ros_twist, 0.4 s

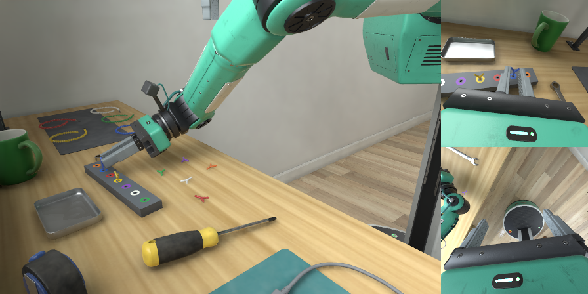R 577 26 309, 0 0 -100, 0 -100 0, 110. L 742 364 39, 77 53 -37, 57 -82 1, 17. Camera 417 891 286, 16 -91 -37, -99 -16 -4

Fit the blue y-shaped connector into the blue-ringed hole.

right_twist: {linear: {x: 0.000, y: 0.000, z: 0.000}, angular: {x: 0.00, y: 0.00, z: 0.00}}
right_gripper: {position: 0.110}
left_twist: {linear: {x: 0.001, y: 0.001, z: -0.009}, angular: {x: 0.00, y: 0.00, z: 0.00}}
left_gripper: {position: 0.013}
